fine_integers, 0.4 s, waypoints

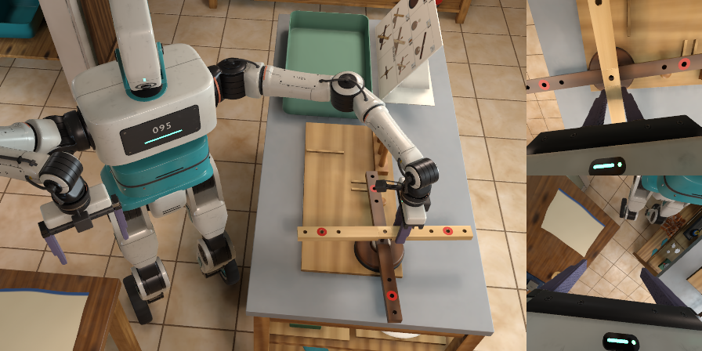R 364 -248 1164, 0 0 -100, 0 100 0, 128. L 556 489 956, 0 0 -100, -89 45 0, 33. Base. Camera 1088 -214 2225, -54 29 -79, 46 89 1
36386,-24824,116418,20,31409,1,12800,55583,48901,95623,-16435,26761,-13,3337,0,0,0

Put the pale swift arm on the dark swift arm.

36375,-24837,116420,20,31408,3,12800,55568,48836,94131,-16396,26795,-22,0,13,14,2
